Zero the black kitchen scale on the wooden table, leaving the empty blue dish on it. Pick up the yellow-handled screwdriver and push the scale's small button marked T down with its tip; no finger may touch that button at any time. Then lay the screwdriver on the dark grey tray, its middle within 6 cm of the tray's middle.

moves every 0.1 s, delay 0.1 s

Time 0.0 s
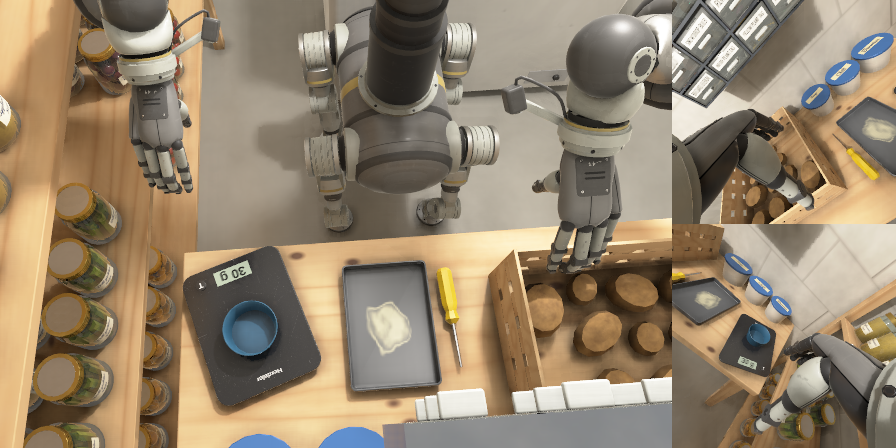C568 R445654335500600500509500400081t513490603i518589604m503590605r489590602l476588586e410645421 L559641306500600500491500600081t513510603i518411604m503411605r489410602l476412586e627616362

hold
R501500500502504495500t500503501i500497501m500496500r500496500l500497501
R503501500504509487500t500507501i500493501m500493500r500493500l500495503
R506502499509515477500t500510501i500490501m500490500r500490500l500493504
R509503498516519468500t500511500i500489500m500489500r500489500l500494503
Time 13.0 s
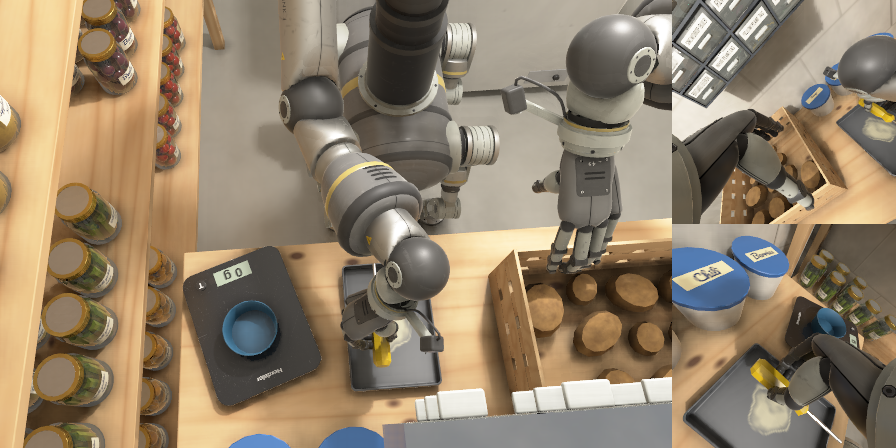C568 R513695280530595490406528482018t513521605i517551606m504551604r489549602l477547592e488662359 L559641306500600500491500600081t513510603i518411604m503411605r489410602l476412586e627617362

R509526497
R505516498
R501508500
R500502500
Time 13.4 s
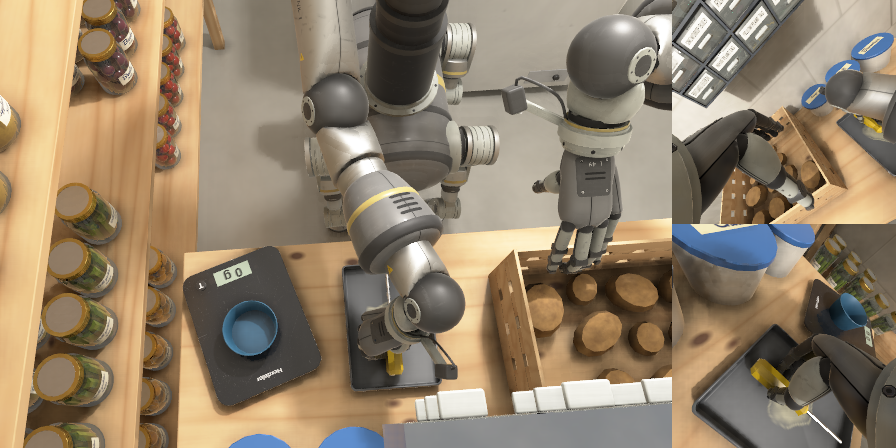C568 R518706278529596498406529484017t513521605i517551606m504551604r489549602l477547592e496657356 L559641305500600500491500600081t513510603i518411604m503411605r489410602l476412586e627617362

hold
hold
Rt500516496i500489496m500498499r500497499
R500499500t500505499i500496499m500499500r500499500
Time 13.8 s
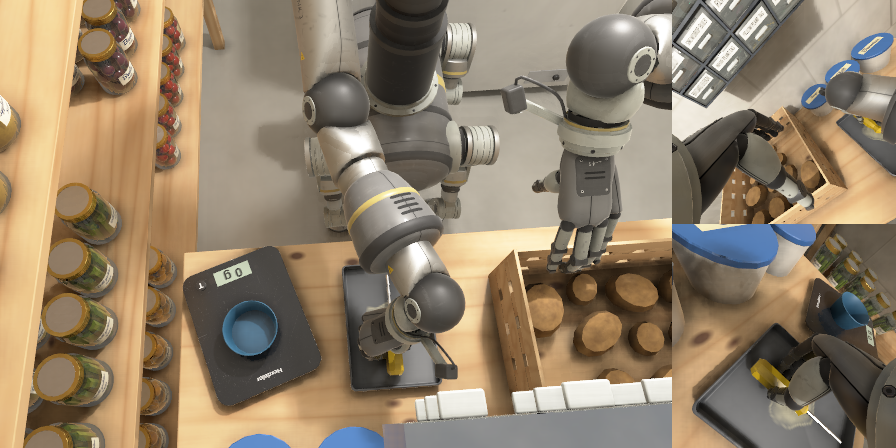C568 R518706278530596498406529484018t513521605i517551606m504551604r489549602l477547592e496657356 L559641306500600500491500600081t513510603i518411604m503411605r489410602l476412586e627617362

R500489500t500499500i500501500m500501500r500501500
R499475501l500501500
R495460504i500501500m500501500r500501500l500502500
R491454507t500500499i500501500m500501500r500501500
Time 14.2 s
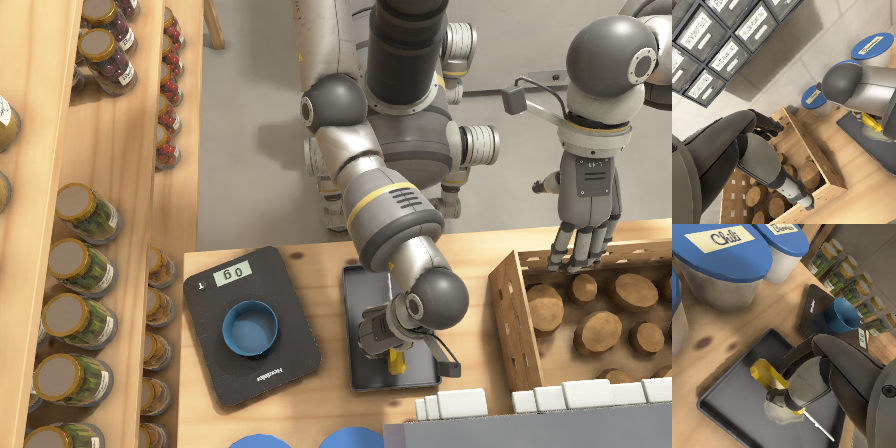C568 R517699278529596498406529484021t513519605i518553606m504552604r489550602l477548592e495657356 L559641305500600500491500600081t513510603i518411604m503411605r489410602l476412586e627617362

R492466507t500498500i500506500m500504501r500506500l500506500
R493481506t500495500i500509500m500508501r500511500l500509500
R495489505t500493500i500511499m500511500r501509500l500512500
R495490504t500491500i500511500m500513500r501510500l499516500e492499499
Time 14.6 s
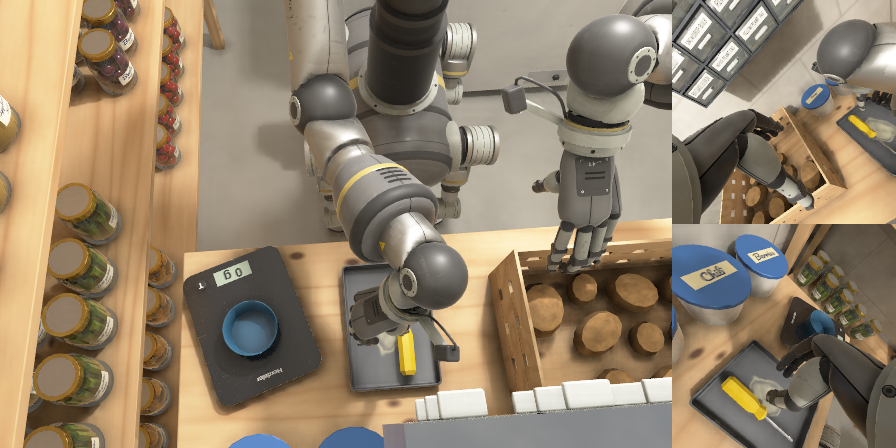C568 R514686281529596498406529484029t513517605i518559606m504557605r489557602l477555592e491658356 L559641305500600500491500600081t513510603i518411604m503411605r489410602l476412586e627617362

R498485500498499499500t500490500i500511500m500513500r500511500l500514500e475487491
R497485501t500491500i500510500m499511500r500511500l501512500e453471483
R491492507502501500500t500495500r500510500l501506500e454471486
R489495510e473485494
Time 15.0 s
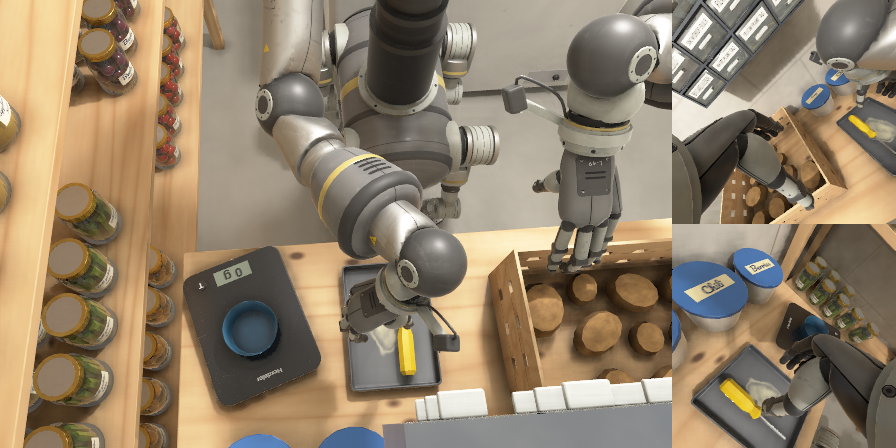C568 R512680282530595496406529483053t513506605i518572606m503572605r490570603l477573592e480652352 L559641306500600500491500600081t513510603i518411604m503411605r489410602l476412586e627616362

R490484509m500501500l500502499e475486497
R483469514e459468494
R477463518e452458496
R480469517e462463499
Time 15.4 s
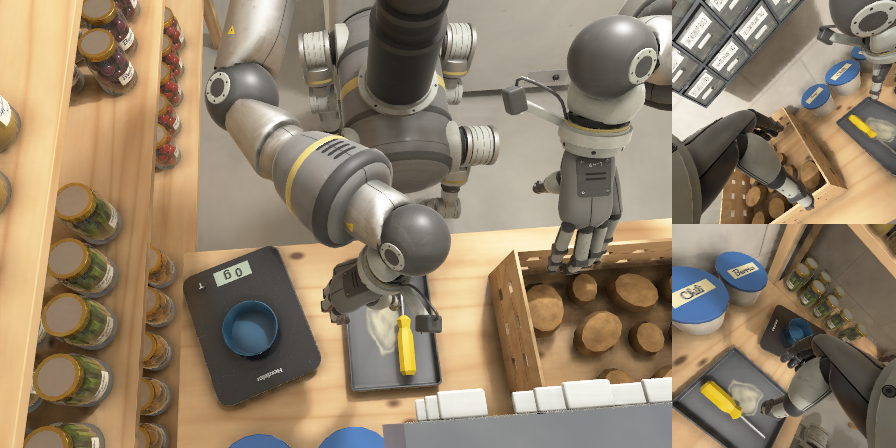C568 R506671288530596497405529485056t513505605i518574605m503574605r490574603l477575591e465642350 L559641305500600500491500600081t513510603i518411604m503411605r489410602l476412586e627617362

R488480511e477476500
R495491505
hold
hold
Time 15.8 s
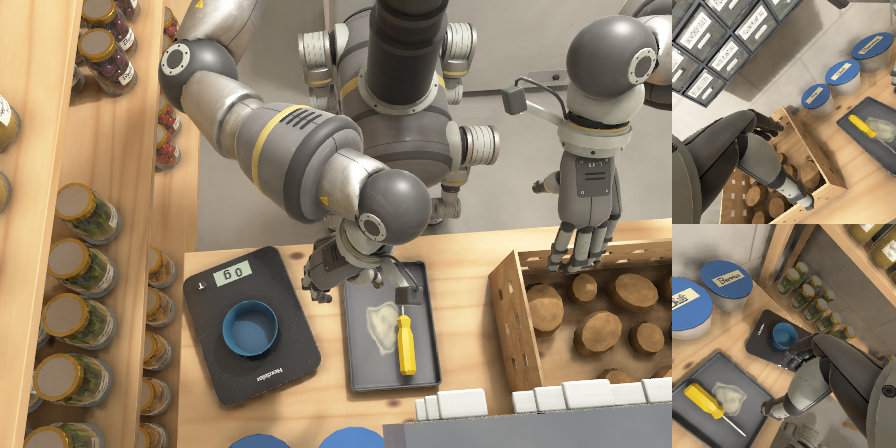C568 R501664292530595498406529485056t513505605i518574605m503574605r490574603l477575591e454632349 L559641305500600500491500600081t513510603i518411604m503411605r489410602l476412586e627617362

hold
R500500499
hold
hold
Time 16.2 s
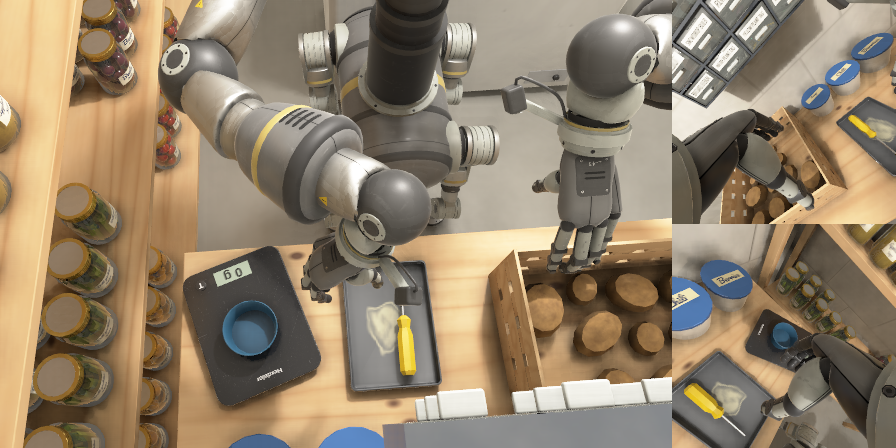C568 R501664292530595498406529485056t513505605i518574605m503574605r490574603l477575591e454632349 L558641306500600500491500600081t513510603i518411604m503411605r489410602l476412586e627617362

hold
hold
hold
hold
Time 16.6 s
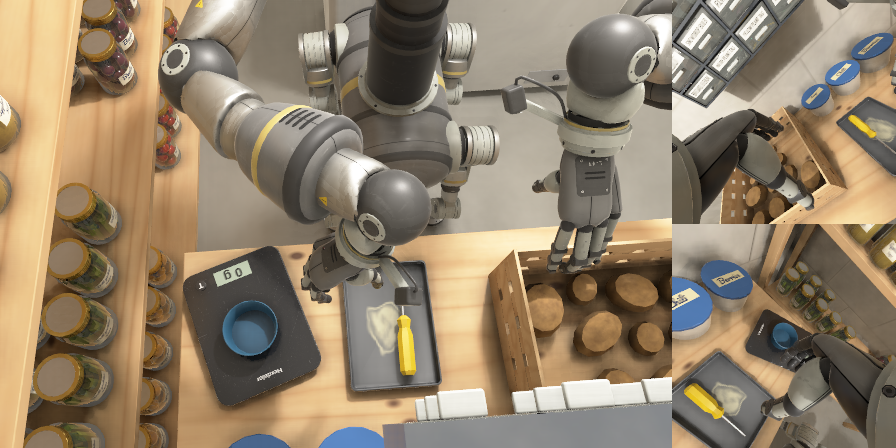C568 R501664292530595498406529485056t513505605i518574605m503574605r490574603l477575591e454632349 L559641306500600500491500600081t513510603i518411604m503411605r489410602l476412586e627617362

hold
hold
hold
hold
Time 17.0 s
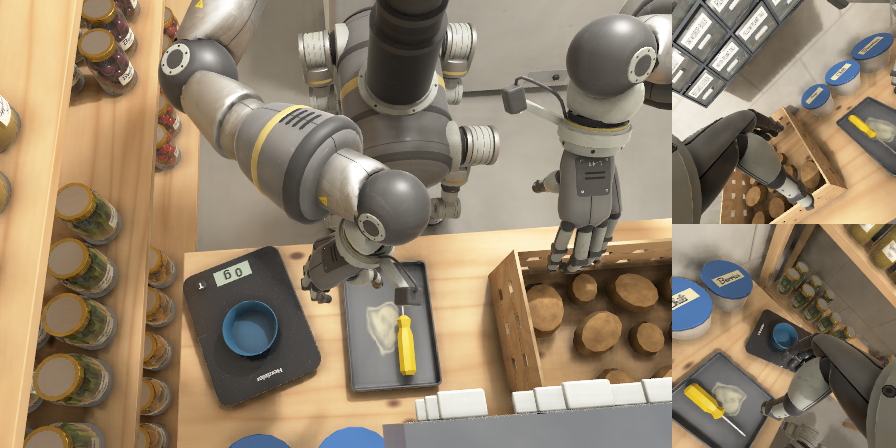C568 R501664292530595498406529485056t513505605i518574605m503574605r490574603l477575591e454632349 L559641306500600500491500600081t513510603i518411604m503411605r489410602l476412586e627617362

done
